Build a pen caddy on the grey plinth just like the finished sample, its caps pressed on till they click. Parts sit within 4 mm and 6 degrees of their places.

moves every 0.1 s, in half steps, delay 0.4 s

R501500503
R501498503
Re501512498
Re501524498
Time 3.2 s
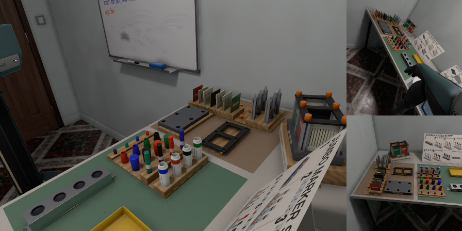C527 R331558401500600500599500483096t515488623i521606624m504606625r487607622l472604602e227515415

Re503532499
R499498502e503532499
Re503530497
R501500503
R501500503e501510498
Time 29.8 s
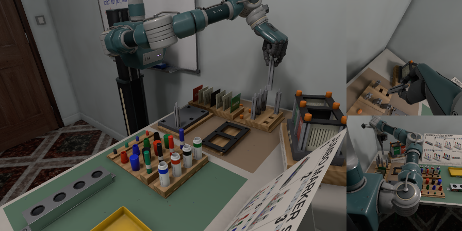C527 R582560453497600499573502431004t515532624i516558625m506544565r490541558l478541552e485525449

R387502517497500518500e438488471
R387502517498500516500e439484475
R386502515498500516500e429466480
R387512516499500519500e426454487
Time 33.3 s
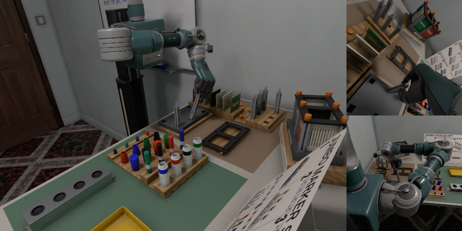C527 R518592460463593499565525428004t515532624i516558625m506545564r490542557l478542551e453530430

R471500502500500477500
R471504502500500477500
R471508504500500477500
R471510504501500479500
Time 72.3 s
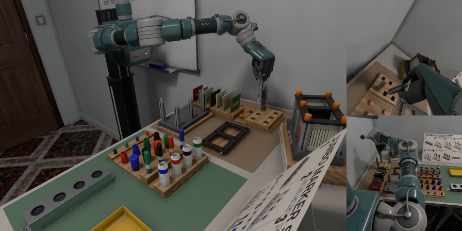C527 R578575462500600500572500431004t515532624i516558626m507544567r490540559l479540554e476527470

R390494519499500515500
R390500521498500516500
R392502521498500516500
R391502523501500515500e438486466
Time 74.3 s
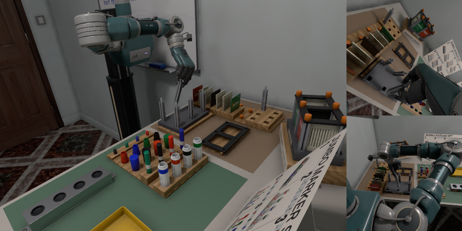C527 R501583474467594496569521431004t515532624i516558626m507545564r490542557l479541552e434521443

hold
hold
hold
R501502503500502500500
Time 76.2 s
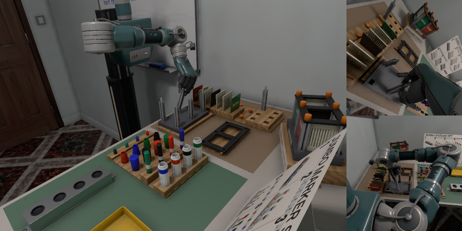C527 R503591474467594498566522428004t515532624i516558626m507545564r490542557l479541552e437526443

R471500502501500475500e438508488
R471502502501500475500
R471502502500500477500
R473502503501500479500
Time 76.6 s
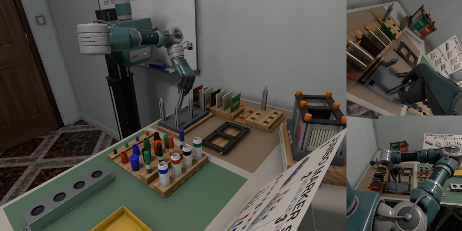C527 R502591474474597498568517428004t515532624i516558626m507545564r490542557l479541552e432527442

R484502503500500487500
hold
hold
hold
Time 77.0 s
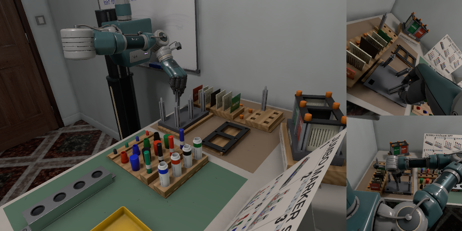C527 R496592474492600499570505428004t515532624i516558626m507545564r490542557l479541552e420529439

R499500504
hold
hold
hold
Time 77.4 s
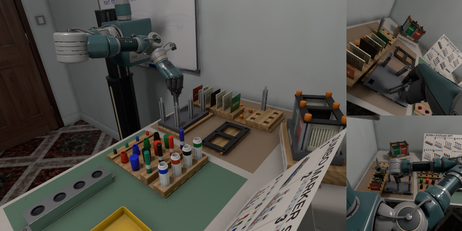C527 R494592474498600499570501428004t515532624i516558626m507545564r490542557l479541552e416531439

hold
R501506503
R499514502501498498500
R499518502
R497514501
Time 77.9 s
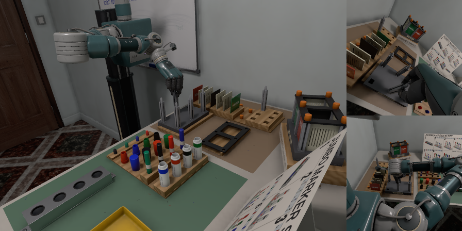C527 R494592474497600499570501428004t515532624i516558626m507545564r490542557l479541552e416531439

R499508504
hold
hold
hold
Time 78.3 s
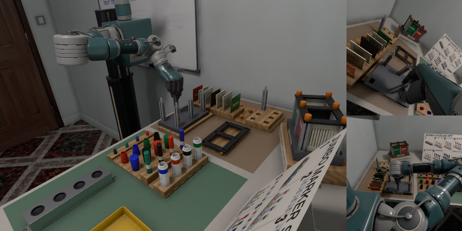C527 R494595474498600500570501429004t515532624i516558626m507545564r490542557l479541552e415532438

Rt501504499i501496499
R501498503t500499500i500499500
Ri500501500
R499496502t500499500i500502500
R499496502t500498500i500503500
R499490502t500497500i499503500
R501472503t500495500i499507500m500500502r500499502l500499502
R503452503t500497500m500501504r500499506l500499504
R512434502m499500505l500499503e497462503
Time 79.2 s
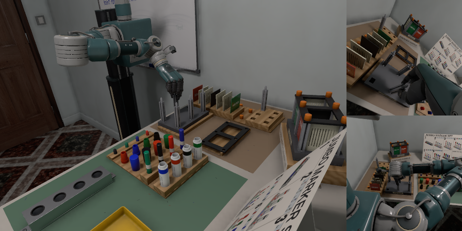C527 R494595474498600500570501429007t515530624i516560626m507545564r490542557l479541552e415533438

R529428502m499500504e514454507
R564450500m500498505r500500502l500500502
R594480499500498500500r500500502
R610498496m500499504r500500502
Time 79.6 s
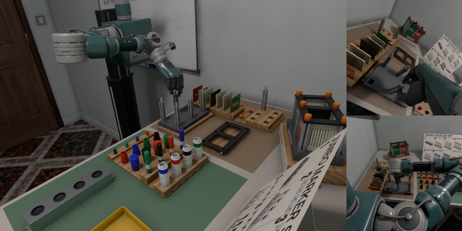C527 R494591474498600499570501429013t515527624i515565626m507545565r490541558l478541553e414530439

R612500497r500500502l500500502
R610500498e587498524
R610500498499498497500m500501501
R610500496l501499501
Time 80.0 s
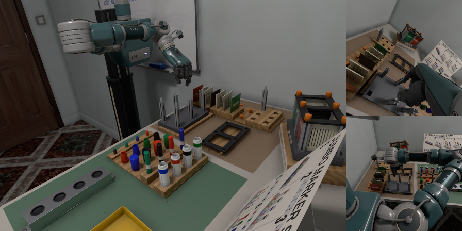C527 R506580473498600500571501429014t515526624i515568626m507543572r490541564l478540557e424524440

R612502497
R612502497
R612500497e581508547
R610500496499498497500
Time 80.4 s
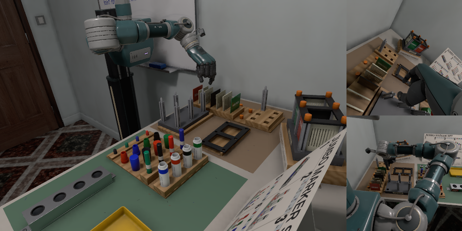C527 R526580473498600500571501430014t515526624i515568626m506543574r490541566l478540559e442524445

R612500497
R612502497
R610502496500500496500
R599516497e576548582
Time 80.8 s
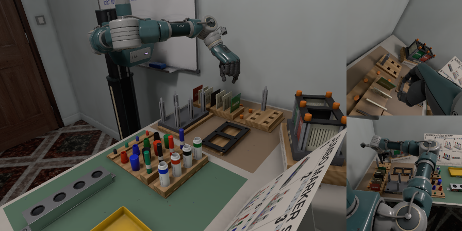C527 R552580472498600500572501430015t515526624i515568626m506544574r490540566l479539560e459526454

R581534496e565548582
R546552498498500499500e543546557
R517554500e517536523
R500554500
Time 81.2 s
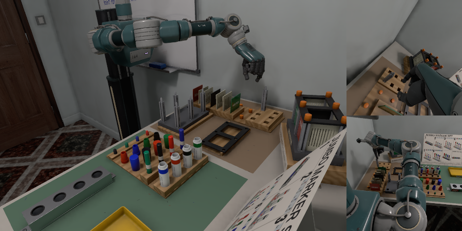C527 R575580471499600501572501431015t515526624i515568626m506544574r490540566l479539560e476530468

R496546499
R498526499
R497508501
hold
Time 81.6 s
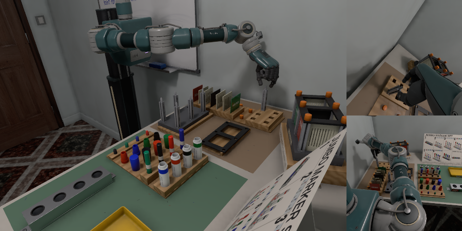C527 R587588471499600501573501431015t515526624i515568626m506544574r490540566l479539560e485538480

hold
hold
hold
hold
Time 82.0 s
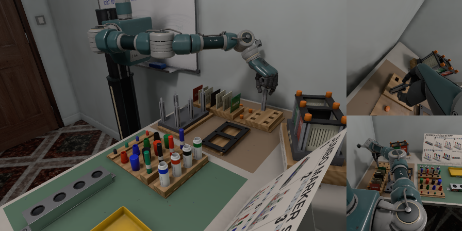C527 R587596470500600500572500431015t515526624i515568626m506544574r490540566l479539560e485542480

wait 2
Rt500505500i500493500
hold
Rt500505500i501492499
Rt500504500i501492500
Rt500504500i501494500
Rt500502499i500497499
Rt501507498i501494497m500500498r500500498l500500498
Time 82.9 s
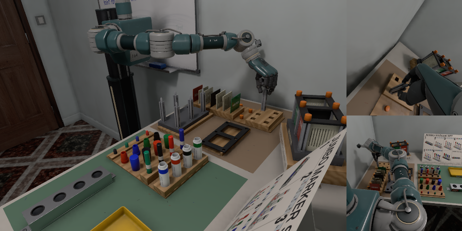C527 R586595470500600500572500431009t515529624i515563626m506544575r490540566l479539560e485542480

Rt501509497i501493497m500500497r500500497
R497490501t501510497i501492497m500500497l501500497
R497474501m500500497r500500497
R497458501t501509498m500500497r500500497l501500498
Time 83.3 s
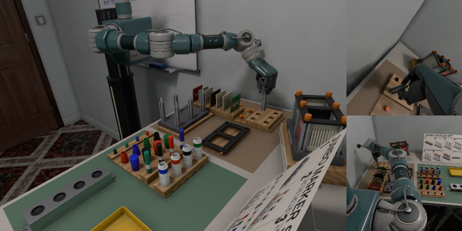C527 R586595470500600500572500431005t515531625i516559626m506544575r490540566l479539560e485542480

R497450503m500500497l500500498
R497434503m500500497r500500497l500500498
R497414503
R480406508499500502500m500500497r499501498l500501498
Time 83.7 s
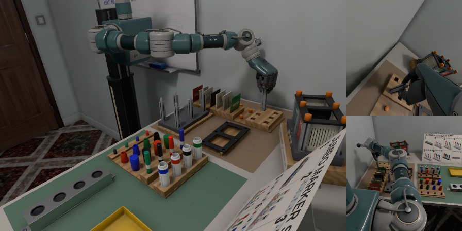C527 R586593470500600500572500431004t515532624i516559625m507544571r490540562l479539556e485541479

R451416516500500506500e473450469
R423442523498500510500m500500497r500501498e457454450
R403470526500500513500r500501499l500501499
R393494530499500515500
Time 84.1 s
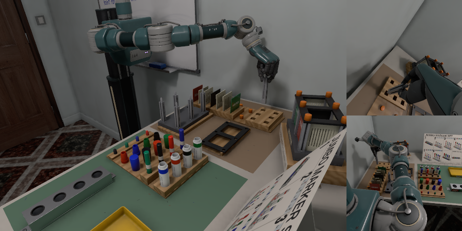C527 R586580470500600500572500431004t515532624i516559625m507544568r491540559l479539554e484534479

R393500530498500516500
R394502533498500516500r500501499
R394500533500500517500e455486462
R392502532500500517500e455484466
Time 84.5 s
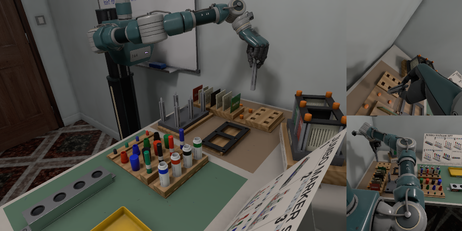C527 R573568474494600499572503431004t515532624i516559625m507544564r490541557l479541552e476525470

R393502530498500516500
R394504533498500516500
R396502534500500517500e463490478
R401516531500500517500e463474484
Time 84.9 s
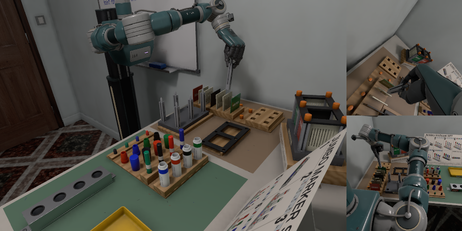C527 R551567480485599498572510431004t515532624i516559625m507544564r490542557l478541552e466523460

R411538527499500515500e469482486
R437562521500500511500e483510487
R470582512
R492580505500500504500
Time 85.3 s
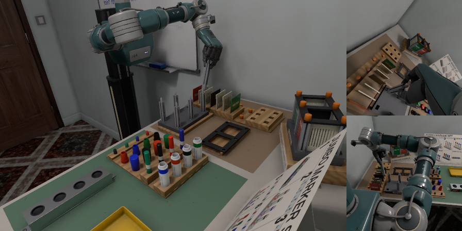C527 R528568486475597497571516431004t515532624i516559625m507544564r490542557l478541552e457520454

R500560504
R500532504
R499514504
hold
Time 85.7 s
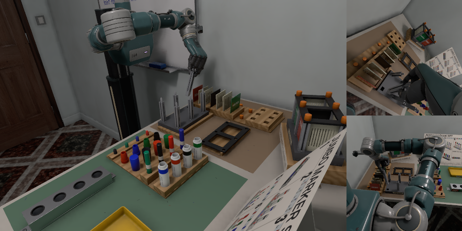C527 R515576489469595496570520431004t515532624i516559625m507544564r490542557l478541552e453521451

hold
hold
hold
hold
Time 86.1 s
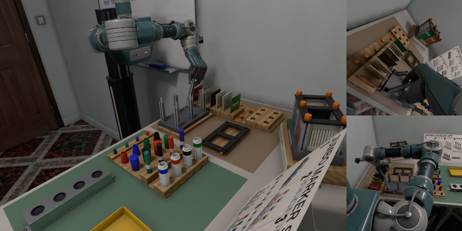C527 R515587489467594496569521431004t515532624i516559625m507544564r490542557l478541552e454526451

hold
R506508502501504503500
R507516503502506505500
R507518503
R503510503
R503504503
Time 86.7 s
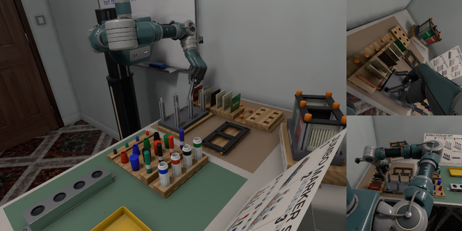C527 R515587489467594496569521431004t515532624i516559625m507544564r490542557l478541552e454526450

R505502504
R507502503
R507502503
R505502504
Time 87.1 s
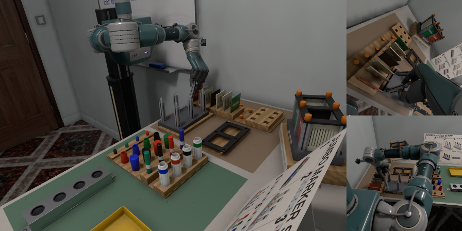C527 R516590489465594498567524430004t515532624i516559625m507544564r490542557l478541552e456528451

R503500503
R497500503498500493500
R489500502499500487500
R480500503501500481500
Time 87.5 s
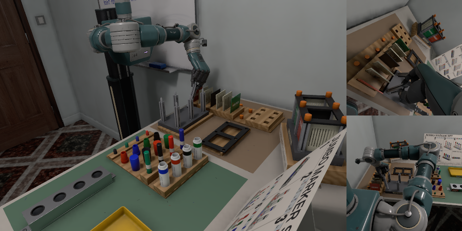C527 R517591489465594498567524430004t515532624i516559625m507544564r490542557l478541552e457528452

R473498503502500477500
R471498502501500475500
R471500502500500477500
R473504503500500477500
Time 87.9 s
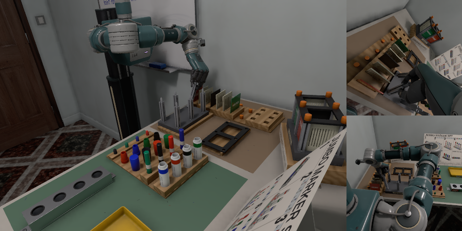C527 R517591489469595497568520430004t515532624i516559625m507544564r490542557l478541552e455529451

R475504504501500479500
R484504503500500487500
hold
R500500504
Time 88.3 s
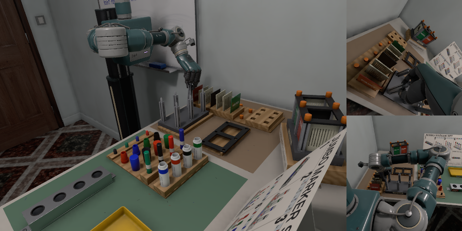C527 R512591489485599498571509430004t515532624i516559625m507544564r490542557l478541552e446530446

hold
R499498502
hold
hold
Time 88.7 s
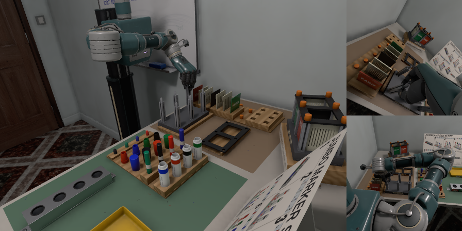C527 R509592489495600499571502430004t515532624i516559625m507544564r490542557l478541552e441532444

hold
R499506502501500498500
R497514501
R497518501503500499500
R497516501503500499500
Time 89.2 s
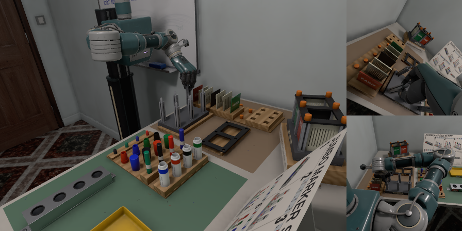C527 R509592489495600499571503430004t515532624i516559625m507544564r490542557l478541552e441532444

R499508502501500498500
R499502502
hold
hold
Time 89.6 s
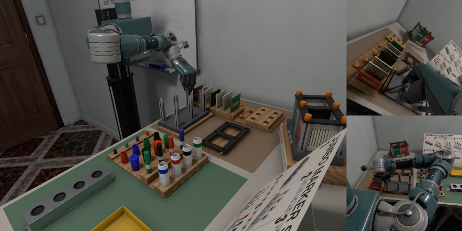C527 R509594489496600500571503430004t515532624i516559625m507544564r490542557l478541552e440534443

hold
Rt500506498i501493498
Rt500502500i500498500
R501498503t500499500i500501500
R500496504t500499500i500501500
R499496504t500498500i500502500
R499490504t500498500i499502500
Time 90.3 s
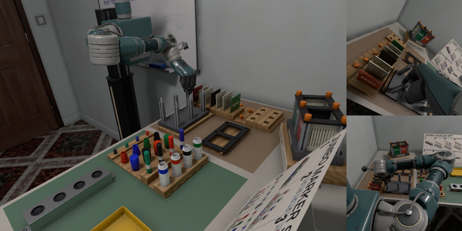C527 R508595489497600500571502430004t515532624i516559626m507544564r490542557l478541552e440535443

R499472502t500495500i499506500m500500502r500499501l500500501
R501456503t500497500i499506500m500501504r500499504l501498503
R501450503m500499504l501498505
R499456502m500500502
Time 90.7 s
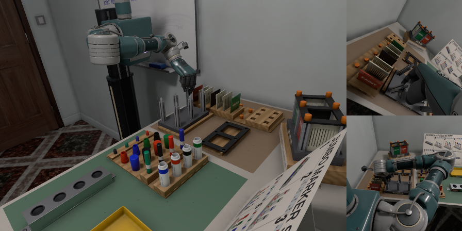C527 R508595489497600500571502430007t515530625i516561626m507544564r490542557l478541552e440535443

R499472502m500498504r500498504l500500503
Rm500499504l500500503
Rr500499503l500500502
Rm499500502r500500502l500500502
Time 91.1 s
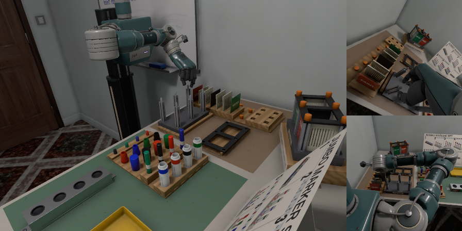C527 R509587489497600500571502430014t515527625i515567626m507544568r490541560l479539556e439531443

Rm499500502
Rr500501501
Rt500499500i500502500m500501502
Rt500491501i500511501m500501511
Rt500477501i504524501m499514535
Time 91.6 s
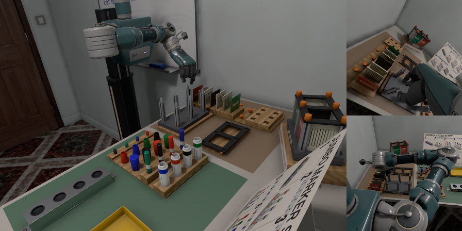C527 R508584489497600500571502430013t515526625i515567626m506543572r490540565l479539559e438529443

Rt500468499i507531499m499543547
Rt501471498i505523498m500557537
Ri505514497m501547515
Rt500493498m501525501
Rm501509499
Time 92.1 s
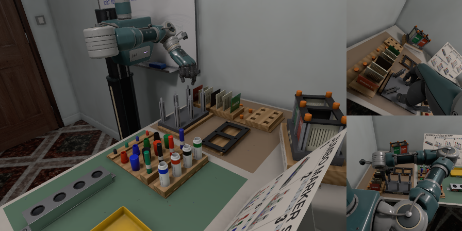C527 R508584489497600500571502430030t515517626i516580627m506544589r490540566l479539560e438529443

hold
hold
hold
hold
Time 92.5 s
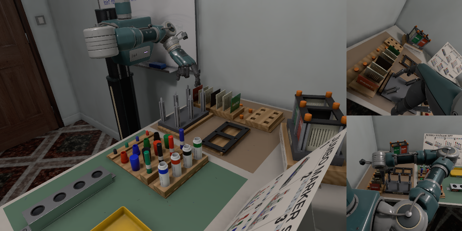C527 R508584489497600500571502430096t515488623i523604625m506603626r490540566l479539560e438529443

R504476501t500511502i501495501m500495500
R515456499t500517502i501489501m500489500
R547462490t500516501i500490500m500488500
R577488477501500498500t500511500i500494499m500488500
R597506470t500511500i500493499m500488500
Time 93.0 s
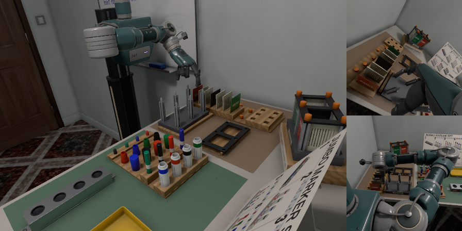C527 R508584489497600500571503430096t515489623i523604625m506606625r490540566l479539560e438529443

R599514469499498497500t500514500i500490500m500488500
R599514471t500513500i500490500m500488500
R597516470t500510500i500489500m500488500
R599516471500500496500t500509500i500489500m500488500e550514527
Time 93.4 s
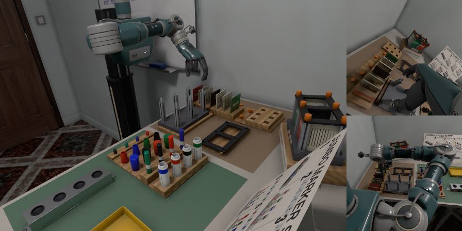C527 R520579485497600501571503430068t515507624i524591626m506591625r490540566l479539560e442527444

R597522470500498496500t500509500i500488500m500488500e551514530
R584536474t500508500i500487500m500489500
R570552479t500504500i500493500m500495500
R542560490499500497500t500501500i500496500
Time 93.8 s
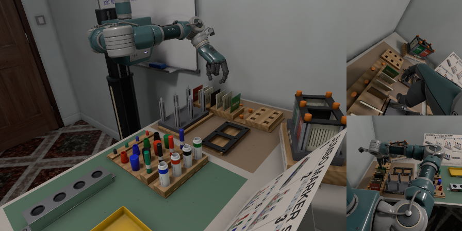C527 R540582479498600501572502431039t515522625i524577626m506575625r490540566l479539560e452531449

R518550496t501505499i500496499m500497499l500500499
R502528501t500501500i500497500m500498500
R499510502499500497500t500504499i500497499m500498499
Rt500499500i500500499m500500501
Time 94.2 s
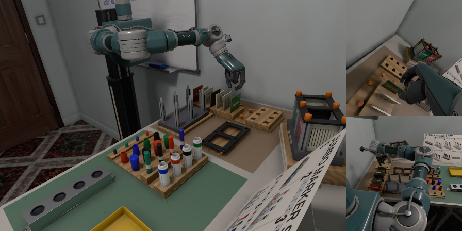C527 R556590473499600501573502431018t515530625i524565626m506564625r490540566l479539560e462535455

Ri500501500l501500501
hold
Rm500500499
Rm500500499
